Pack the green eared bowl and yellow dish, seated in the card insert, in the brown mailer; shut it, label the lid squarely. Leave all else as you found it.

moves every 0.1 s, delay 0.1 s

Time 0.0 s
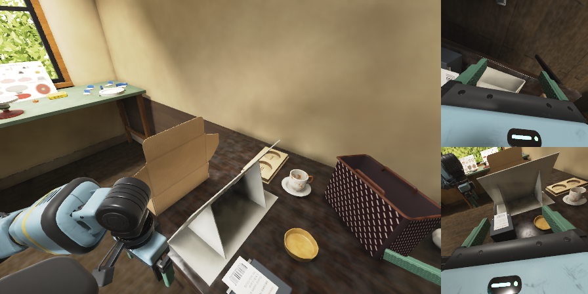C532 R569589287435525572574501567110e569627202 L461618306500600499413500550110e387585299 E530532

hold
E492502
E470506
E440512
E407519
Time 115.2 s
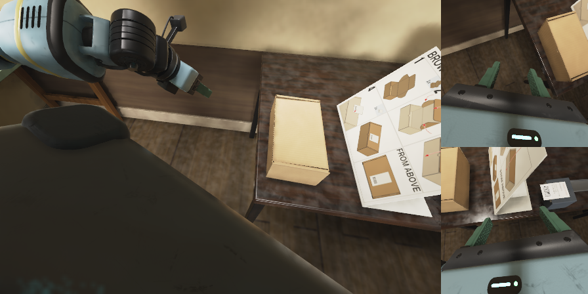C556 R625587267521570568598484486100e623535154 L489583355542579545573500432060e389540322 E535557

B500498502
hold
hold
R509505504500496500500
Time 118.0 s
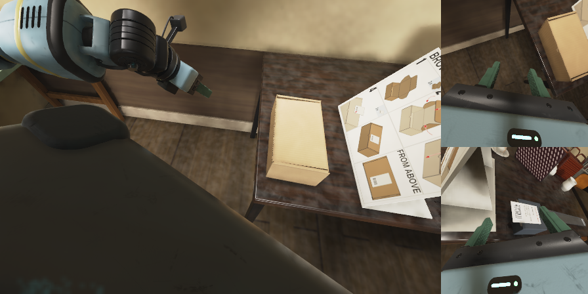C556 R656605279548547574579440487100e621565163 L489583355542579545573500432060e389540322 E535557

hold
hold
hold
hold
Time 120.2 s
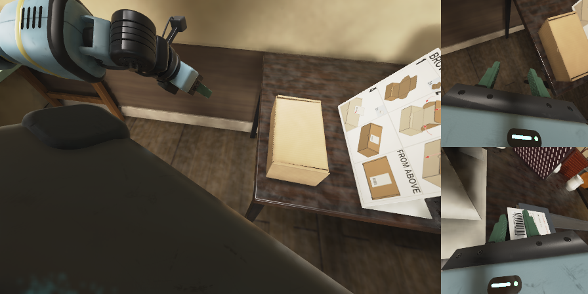C556 R669618294549547573579440486034e620577182 L489583355542579545573500432060e389540322 E535557

R507488499
R508493499
hold
hold
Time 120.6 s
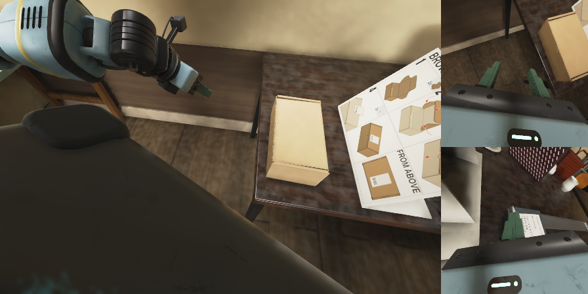C556 R672614294550547573578439485000e621575182 L489583355542579545573500432060e389540322 E535557

hold
hold
R499502501
R502497501
R506490500
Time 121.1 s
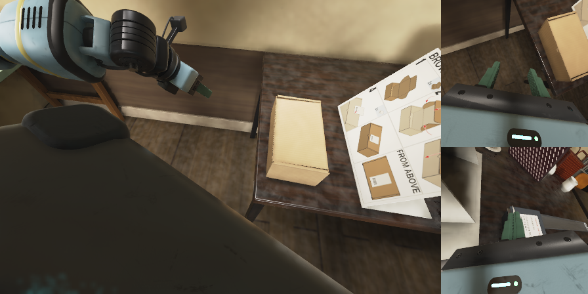C556 R672614293550547573578439485000e621574182 L489583355542579545573500432060e389540322 E535557

R511481499
R514475497
R516467497
R515463497
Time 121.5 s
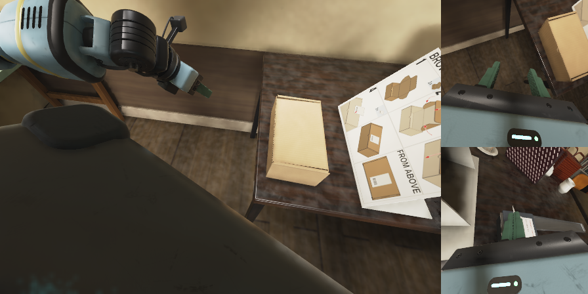C556 R676607293549547573579440485000e623570181 L489583355542579545573500432060e389540322 E535557

R511468498
R507476499
R504487499
hold
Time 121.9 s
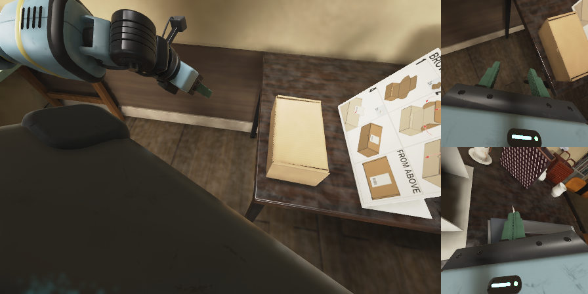C556 R681593292549547573579440485000e626562180 L489583355542579545573500432060e389540322 E535557

hold
R499490502499500502500
R497478503497500505500e505484504
R494464503496500509500
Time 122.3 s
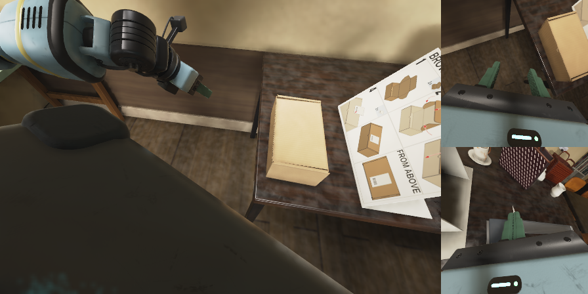C556 R681591292549548573579441486000e626561181 L489583355542579545573500432060e389540322 E535557

R491456503495500511500
R489451504494500512500
R487453505494500513500
R483453506495500512500
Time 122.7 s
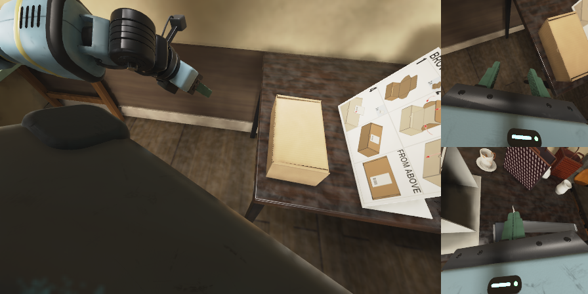C556 R677573293540560569588453490000e628552185 L489583355542579545573500432060e389540322 E535557

R481454506495500512500
R477456507495500512500
R472457508495501512500
R466462508496501511500
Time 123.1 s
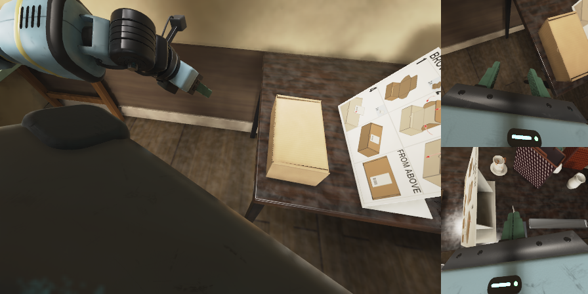C556 R667550297526572564596471494000e628540197 L489583355542579545573500432060e389540322 E535557

R462467508497501510500
R457474508498502508500
R453481509499502507500e497488510
R450489509499501505500e498492507 Le501499500
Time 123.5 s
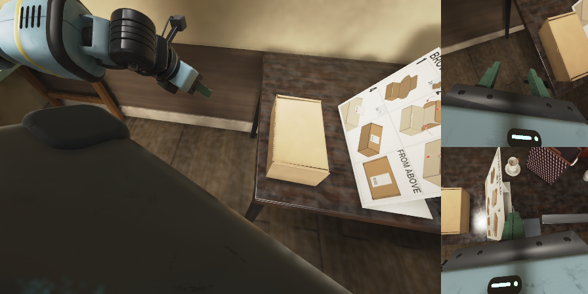C556 R652538300517577561598484493000e627535202 L489583355542579545573500432060e389540322 E535557

R450496509500501504500
R449506508501502503500
R450506508503502501500
R452513507503501500500
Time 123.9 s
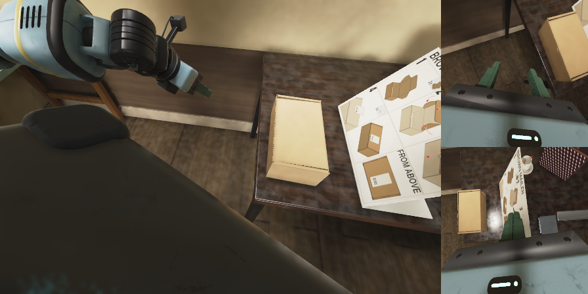C556 R630536303514578561599490490000e626533205 L489583355542579545573500432060e389540322 E535557

R452516507503501500500
R453519507503501499500
R454521507503501498500
R455523507504500497500
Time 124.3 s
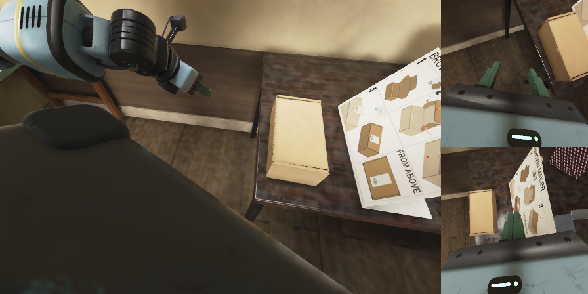C556 R607544307517575564599489487000e625538210 L489583355542579545573500432060e389540322 E535557

R456524506504500497500e495508515
R456526505504501497500
R457526505504501497500
R458528506504501496500
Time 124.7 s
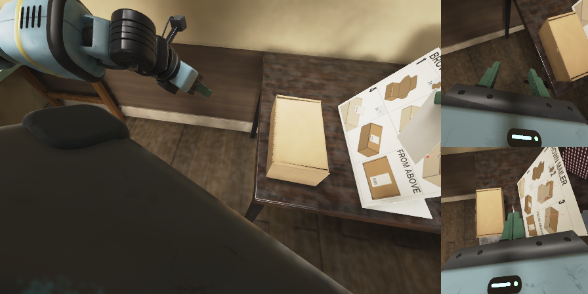C556 R590553309521571568598485485000e623541216 L489583355542579545573500432060e389540322 E535557

R459529506504501496500
R459530505505500496500
R459530504505500495500
R460530504505501495500
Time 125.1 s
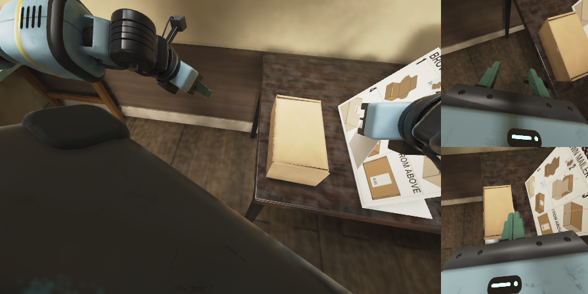C556 R572566311526565572597481483000e617548227 L489583355542579545573500432060e389540322 E535557

R462529504505501495500e476514529
R469524503504501496500e480504524
R478517502502500497500e485496518
R489509501501500499500e493495509
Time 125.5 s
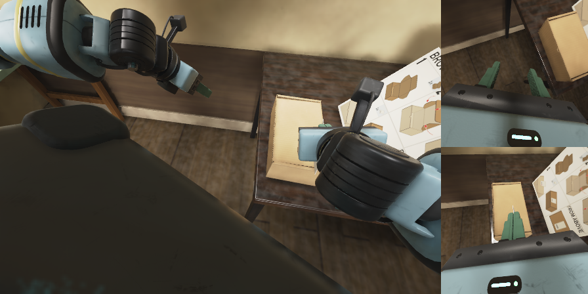C556 R556578313531558575595475480000e608554239 L489583355542579545573500432060e389540322 E535557

R497503501
R500500500500500500500
hold
hold
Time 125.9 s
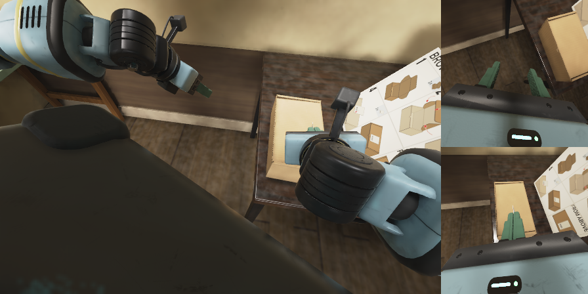C556 R553580313532557576594474479000e605553242 L489583355542579545573500432060e389540322 E535557

hold
R504503509499500496500e499490504
R508507519498500492500e494482510
R511510530497500487500e488484515
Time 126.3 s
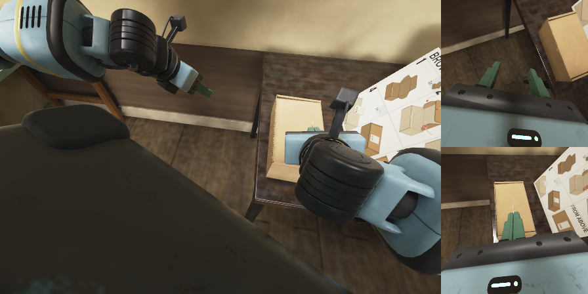C556 R553581315533556576594472480000e605551242 L489583355542579545573500432060e389540322 E535557

R514512537496499483500e482489518
R515513540496499482500e479482520
R516513540497500482500e474482522
R515515538497500483500e471485522
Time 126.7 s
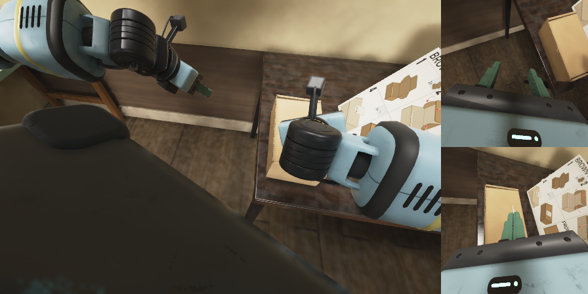C556 R560587332547550573583448482000e595542252 L489583355542579545573500432060e389540322 E535557

R511518533497499485500e472487519
R502521520498499491500e474493516
R492522509500500498500e482504510
R486522503501500507500
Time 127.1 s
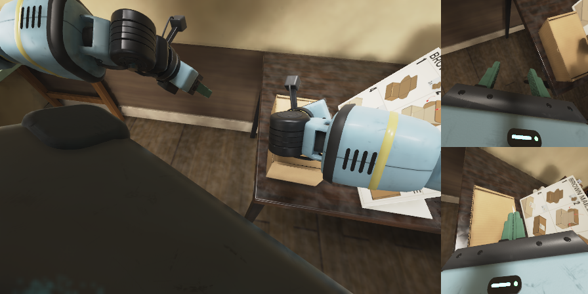C556 R563595344555544571573433485000e584540259 L489583355542579545573500432060e389540322 E535557

R485522502502500515500
R489521502504499517500
R493522501504499516500
R496517500502500512500
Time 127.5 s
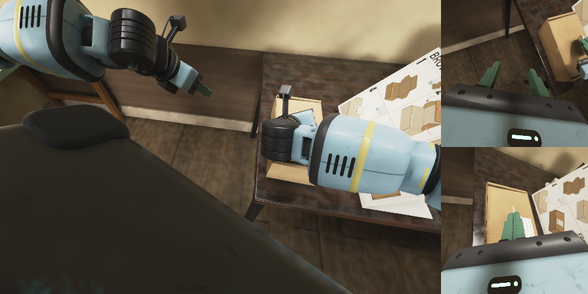C556 R558603345547550573583447483000e585546258 L489583355542579545573500432060e389540322 E535557

R499510500501500507500
R499505500501500503500
hold
hold
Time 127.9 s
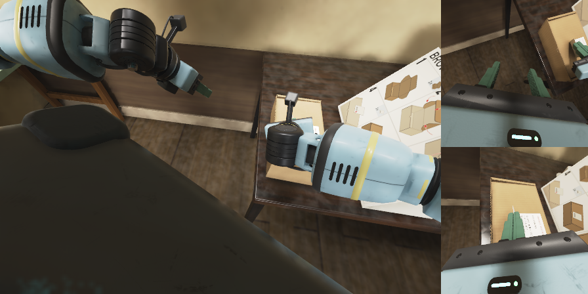C556 R557608345541553574589458481000e587550257 L489583355542579545573500432060e389540322 E535557

hold
R499500500500500500520
hold
hold
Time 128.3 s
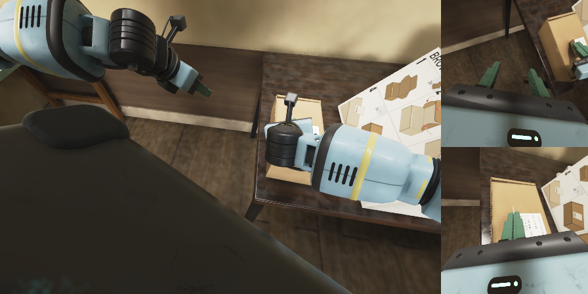C556 R556609345541553574589458481014e587550257 L489583355542579545573500432060e389540322 E535557

hold
R500500500499500502500
R499501500499500505500
R497501499498501509500
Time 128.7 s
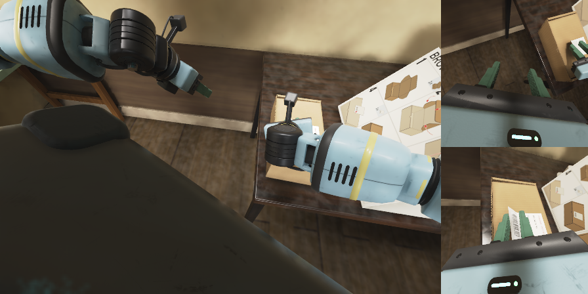C556 R556609345540554574589459481020e587550257 L489583355542579545573500432060e389540322 E535557

R496502499497501513500
R495503499496501515500
R494503499496501516500e508499495
R494502499496502516500
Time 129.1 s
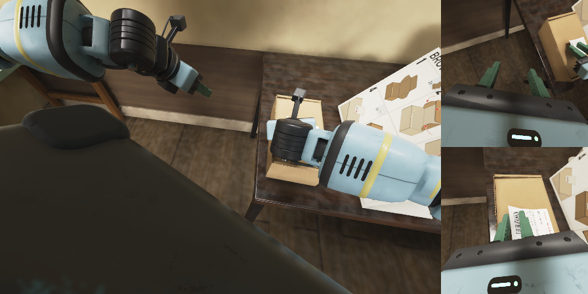C556 R554610344529565570596477481020e591551254 L489583355542579545573500432060e389540322 E535557

R494502499496502516500
R496505499496501514496
R502510499497501509500
R504513498499500505500
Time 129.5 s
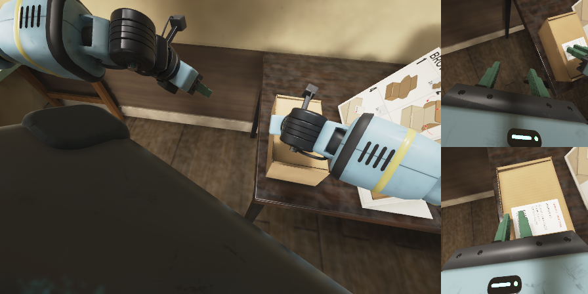C556 R553611344516574566598497480016e594553252 L489583355542579545573500432060e389540322 E535557

R503512499
R501510499
R500507500
R500506500
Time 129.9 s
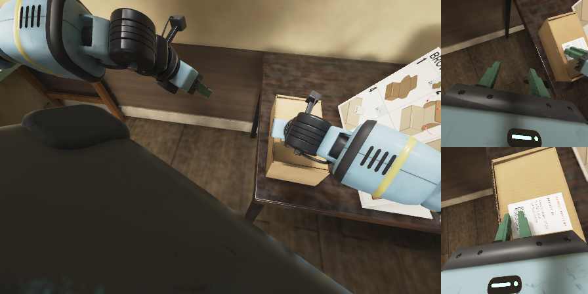C556 R554615344514574566598500480016e594556251 L489583355542579545573500432060e389540322 E535557

hold
hold
hold
R501502500499500501512
R503498499
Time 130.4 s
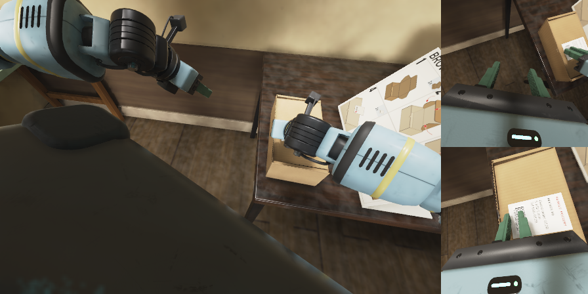C556 R553615344513574566598500480024e595556251 L489583355542579545573500432060e389540322 E535557

R512494498499501500500
R518490497
R526493494e516489489
R530498493e518493486
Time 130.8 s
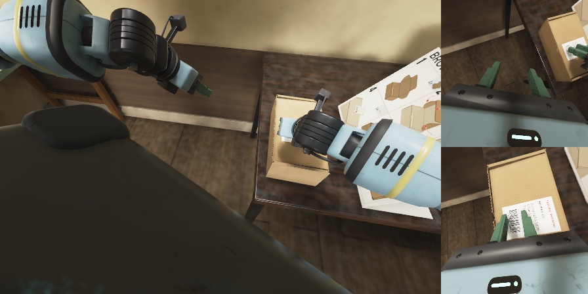C556 R559612342514574566598500479028e597554249 L489583355542579545573500432060e389540322 E535557

R524504495
R514509497
R506508499
R501506500
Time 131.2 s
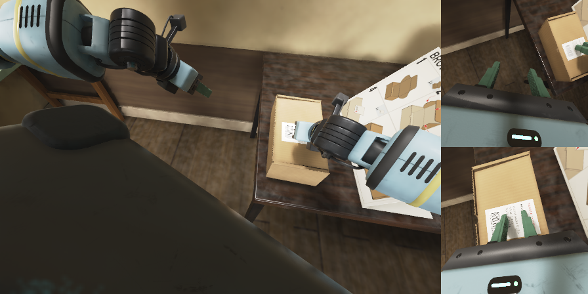C556 R568614340514574566598500479028e603553244 L489583355542579545573500432060e389540322 E535557

hold
hold
hold
R500498500
R499490499499500501540
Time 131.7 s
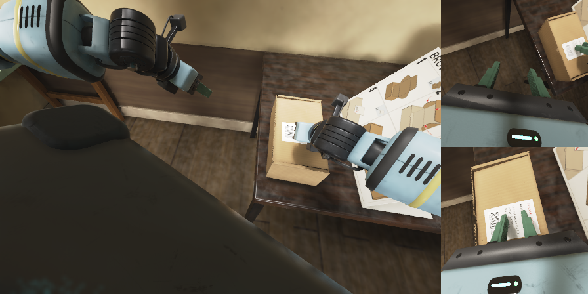C556 R568614340514574566598500479028e603553244 L489583355542579545573500432060e389540322 E535557

R497476493499500500540
R493467485500500500540e510479493
R489465475500500500540e512477490
R487466468500500500537e513479488
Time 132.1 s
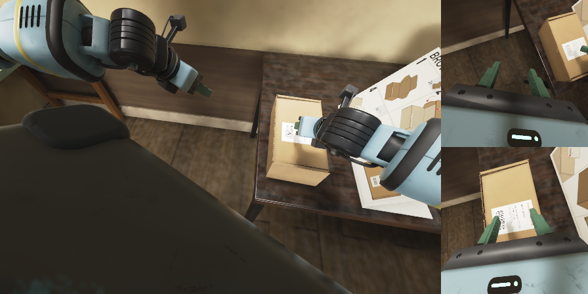C556 R565602334514574566598500480077e607546241 L489583355542579545573500432060e389540322 E535557

R486467466e512481488
R485466466e510480489
R485465466e508479490
R486467466e506480491
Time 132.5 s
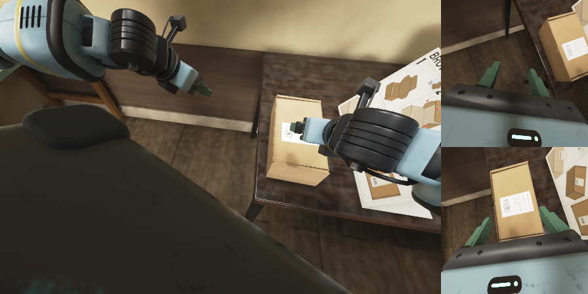C556 R559587319514574566598500480100e612537236 L489583355542579545573500432060e389540322 E535557

R489474473e503484494
R492481481e502488496
R495491490
R498497497
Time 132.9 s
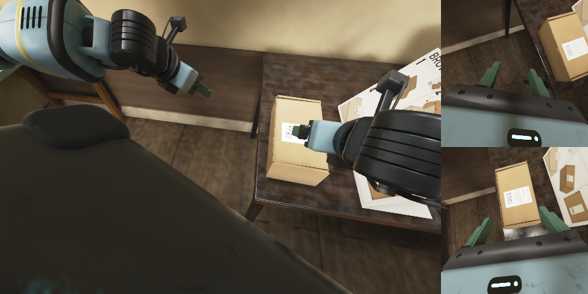C556 R555578310514574566598500480100e613532234 L489583355542579545573500432060e389540322 E535557

hold
hold
hold
hold
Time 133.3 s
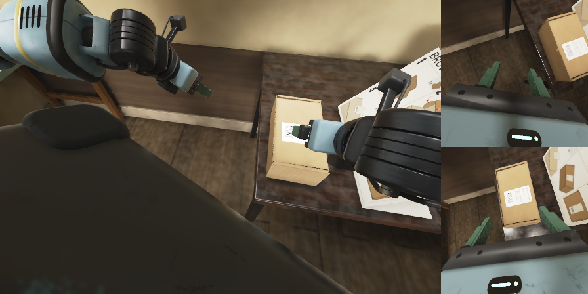C556 R555578310514574566598500480100e613532234 L489583355542579545573500432060e389540322 E535557

hold
hold
hold
hold
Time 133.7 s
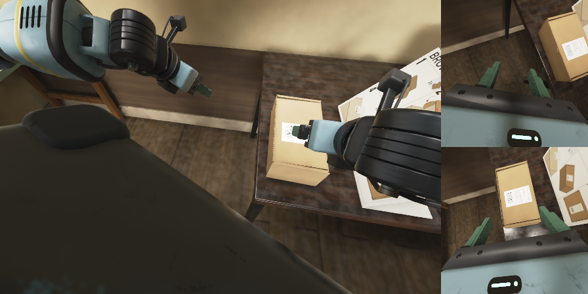C556 R555578310514574566598500480100e613532234 L489583355542579545573500432060e389540322 E535557

done
